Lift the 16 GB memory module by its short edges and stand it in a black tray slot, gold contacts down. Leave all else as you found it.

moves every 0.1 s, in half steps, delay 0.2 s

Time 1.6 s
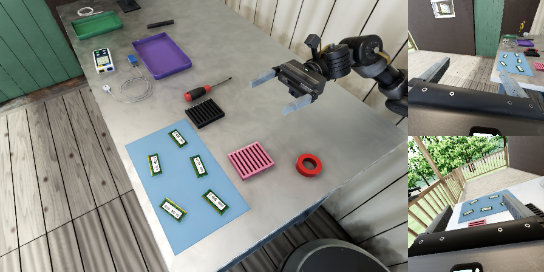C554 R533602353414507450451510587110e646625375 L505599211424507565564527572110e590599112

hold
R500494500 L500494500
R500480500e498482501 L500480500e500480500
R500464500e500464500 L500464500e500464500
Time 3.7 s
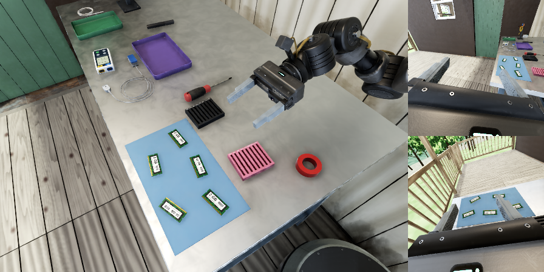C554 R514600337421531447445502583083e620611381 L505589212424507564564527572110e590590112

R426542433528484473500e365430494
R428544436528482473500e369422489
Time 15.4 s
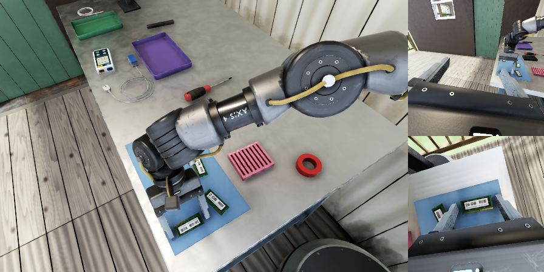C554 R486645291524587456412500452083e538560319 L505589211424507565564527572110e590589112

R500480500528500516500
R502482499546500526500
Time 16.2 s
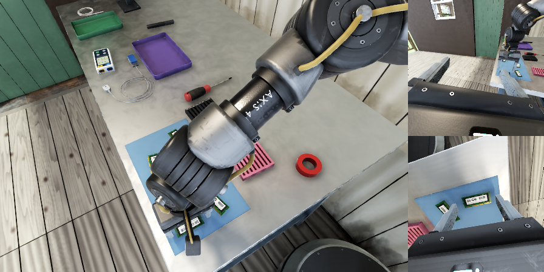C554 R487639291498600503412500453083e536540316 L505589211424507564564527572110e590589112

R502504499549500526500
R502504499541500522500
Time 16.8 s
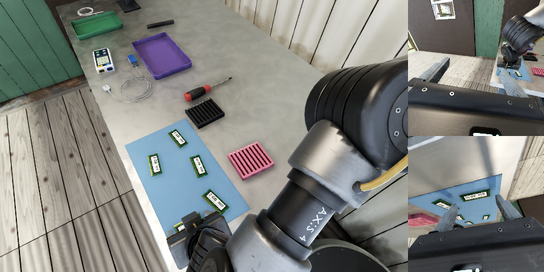C554 R487640290473583549412500452083e541548290 L505589211424507564564526572110e590589112

hold
hold
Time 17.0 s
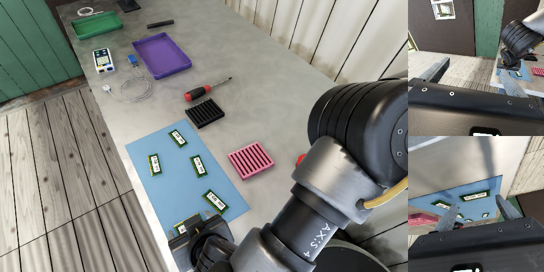C554 R487641290471580553412500452083e542550288 L505589211424507565564526572110e590589112

R501508497
R499514498
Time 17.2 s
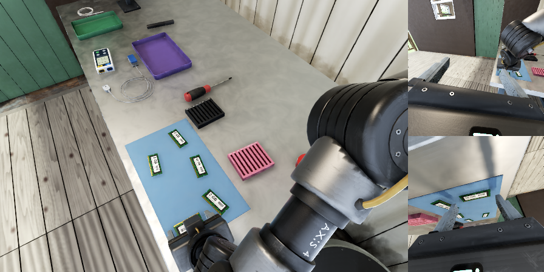C554 R487641290471580553412500452083e542550288 L505589211424507565564527572110e590589112

R500518500502502499500e509528495
R501514502e506528499
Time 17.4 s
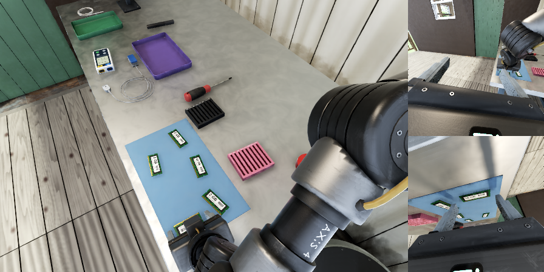C554 R487641290471580553412500452083e542551288 L505589211424507565564527572110e590589112

R500512500e506520501
R498506501e503514501
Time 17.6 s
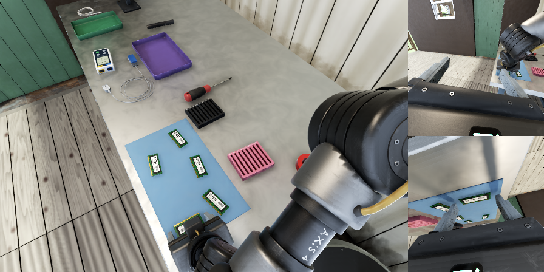C554 R486643290472580553412500453083e542554287 L505589211424507564564527572110e590589112

R500504500
hold
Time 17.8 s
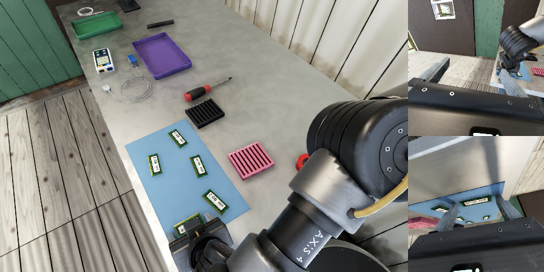C554 R487644290472580553412501453083e543556287 L505589211424507565564527572110e590590112

hold
hold
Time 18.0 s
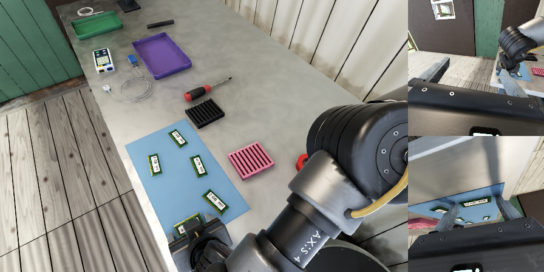C554 R486644290472580553412501453083e543557287 L505588211424507565564527572110e590589112

R500500500500500500492
hold
hold
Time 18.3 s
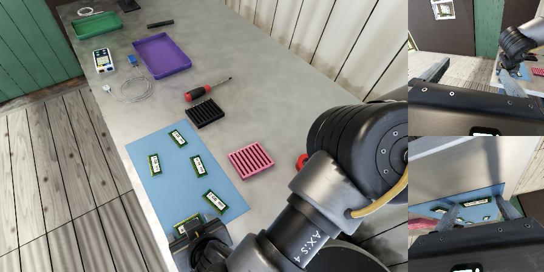C554 R486645290472580553412500453083e543557287 L505589211424507565564527572110e590589112

R501500502500500500492
hold
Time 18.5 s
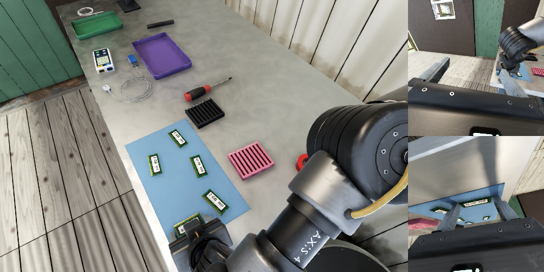C554 R486645290472580553412500453075e543557287 L505589211424507565564527572110e590590112

R500500500500500500492
hold
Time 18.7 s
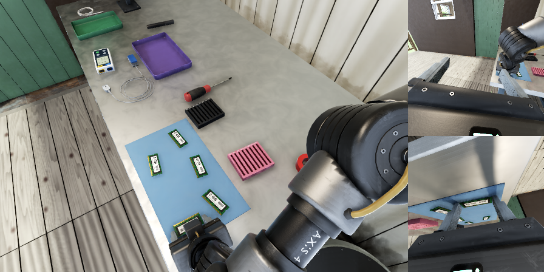C554 R486645290472580553412500453069e543557287 L505589211424507565564527572110e590590112

hold
R500494500
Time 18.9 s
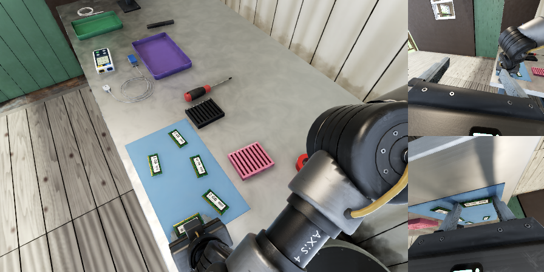C554 R486645290472580554412500453069e543557287 L505589211424507565564527572110e590590112

R500480500
R501464502
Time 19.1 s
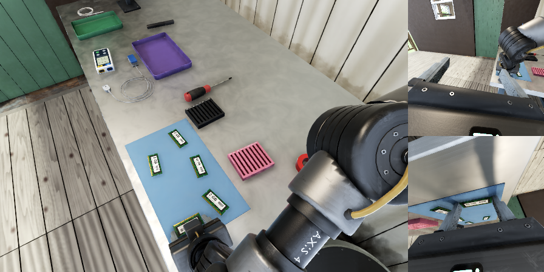C554 R486645290472580554412500453069e543557287 L505589211424507565564527572110e590590112

R501452502
R501452502
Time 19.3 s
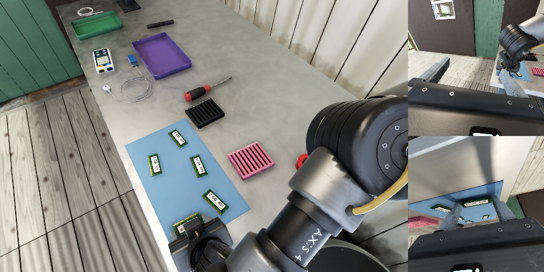C554 R486642290472580553412500453069e542556288 L505589211424507565564527572110e590590112

R500458500
R500472500
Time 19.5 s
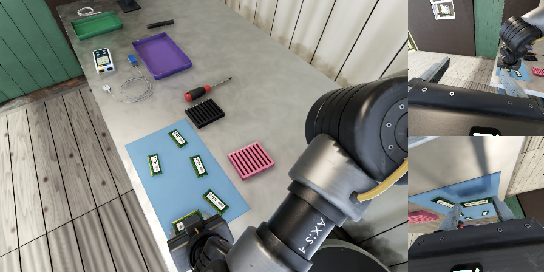C554 R486637290471580553412500453069e541551289 L505589211424507565564527572110e590589112

hold
hold
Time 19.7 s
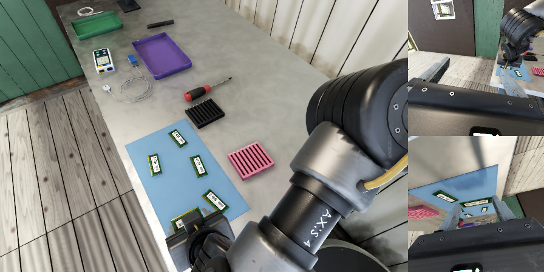C554 R486633290472580553412500453069e541548290 L505589211424507565564527572110e590589112

R501500502
hold
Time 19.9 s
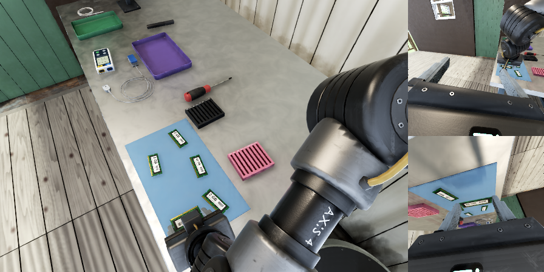C554 R486632290472580553412500453069e540546290 L505589211424507565564527572110e590589112

hold
R503490520496502505500
R506478541490506511500
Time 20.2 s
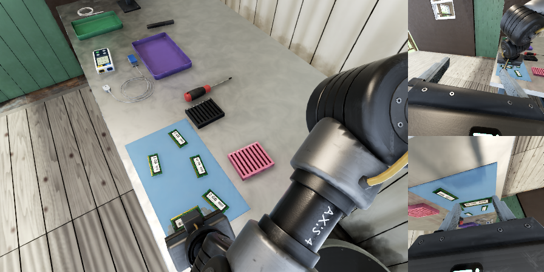C554 R487632290472580553412500453069e540546291 L505589211424507565564527572110e590589112

R509470565476514522500
R512470582462522533500e484428658
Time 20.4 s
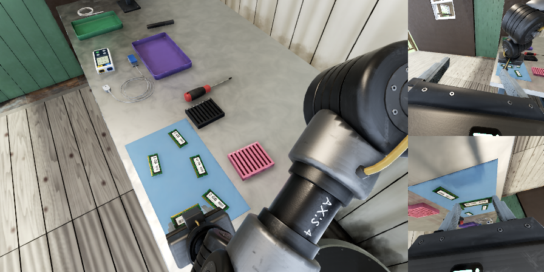C554 R487631292470580553411497454069e540545293 L505589211424507565564526572110e590590112

R514472592450528538500e500432680
R519476596446532535500e520456694
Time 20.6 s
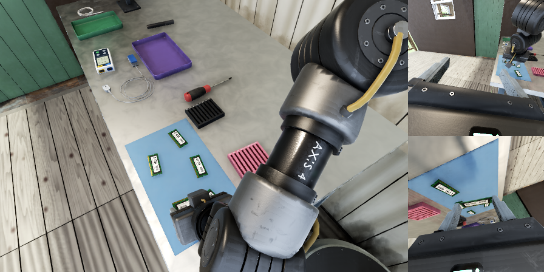C554 R488628299465582546410485460069e537539305 L505589211424507565564526572110e590589112

R517482597444532532500e544488710
R517486600442530528500
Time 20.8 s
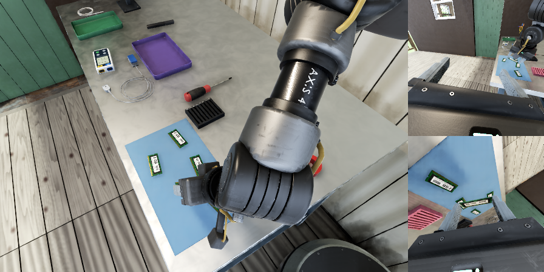C554 R489625309458584535410466474069e537532324 L505589211424507565564527572110e590589112

R517492604443530526500
R517494604441530522500
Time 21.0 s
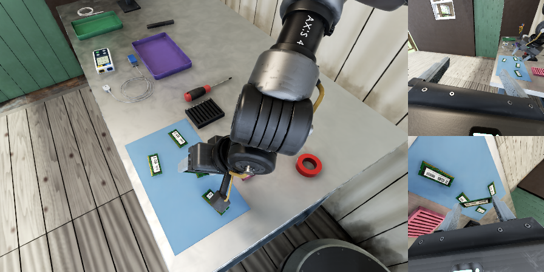C554 R491623319452585524412453492069e540530344 L505589211424507565564527572110e590589112

R517498604440528518500
R517498604439528516500
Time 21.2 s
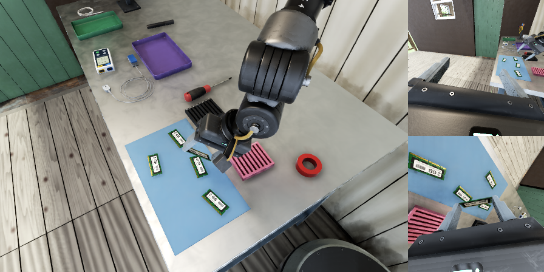C554 R493622330447584512417446512069e549531365 L505589211424507565564527572110e590589112

R517504604440528513500
R516508603438526510500
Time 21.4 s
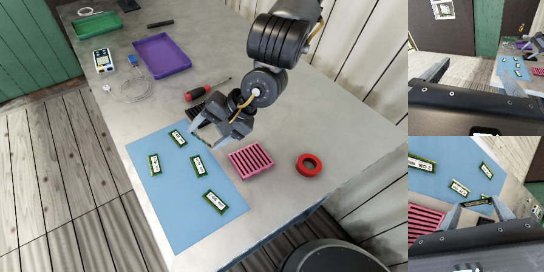C554 R495622340443582500422446533069e562535384 L505589212424507565564527572110e590589112

R515512601434524507500
R514516604429524503500e605534548
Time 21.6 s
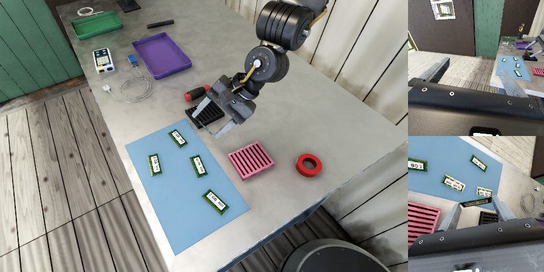C554 R497622351439578489429452551069e577541397 L505589212424507565564527572110e590589112

R515522601429522499500
R514528595434520496500
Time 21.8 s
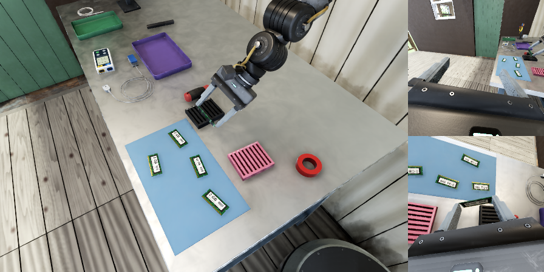C554 R498623361436573476435465568069e590545404 L505589211424507565564527572110e590589112

R513534583453514496500
R511536568476506499500
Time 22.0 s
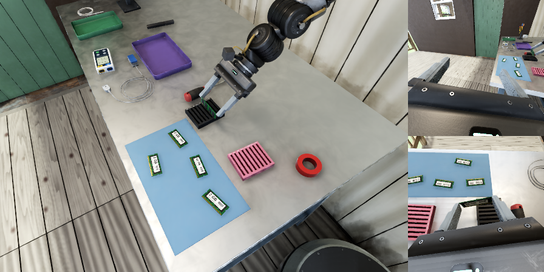C554 R500626371434566463441485579069e598548407 L505588211424507565564527572110e591589112

R508534544491502501500
R505528527
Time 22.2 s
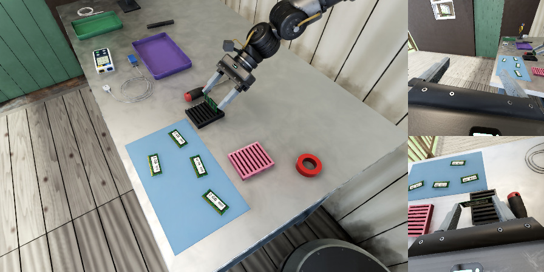C554 R501629380434561457444498583069e601552408 L505589212424507565564527572110e591589112

R503518512
hold
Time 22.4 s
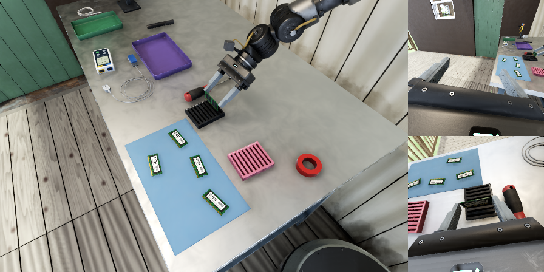C554 R502633384433560456444500583069e602554408 L505589212424507565564527572110e590589112

hold
hold
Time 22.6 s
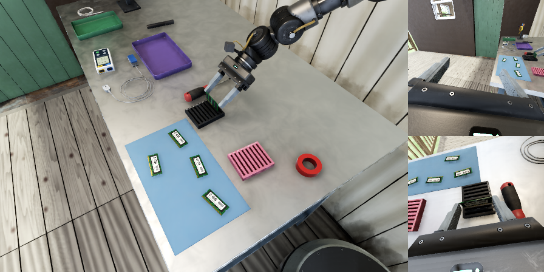C554 R502634385433560456444499583069e601555408 L505589211424507565564527572110e590589112

R500506500499500498500
R502512499
R502514499501500497500
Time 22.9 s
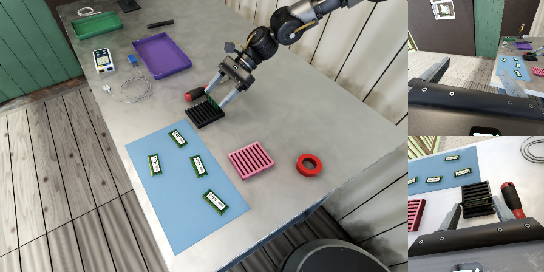C554 R502634385433560456444499583069e601555408 L505589211424507565564527572110e591589112

R501508502
R501506502
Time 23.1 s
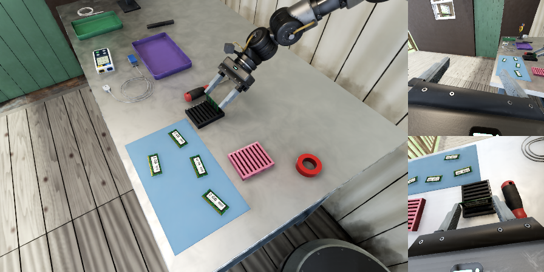C554 R502635384434560455444500583069e601556407 L505589211424507564564527572110e591589112

R500506500
R500510500
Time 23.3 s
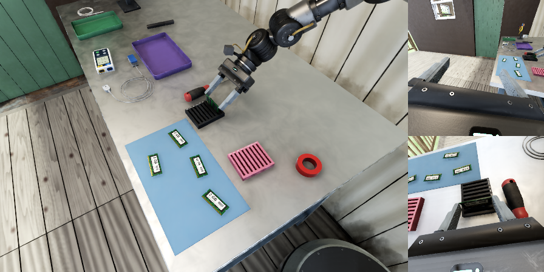C554 R502636385434561456444500583069e600556407 L505589211424507564564527572110e591589112

R500512500
R500512500
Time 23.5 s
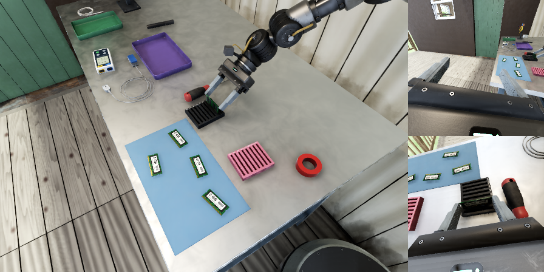C554 R502637385434561456444500583069e600556407 L505589211424507564564527572110e591589112

R499508498
R499506498
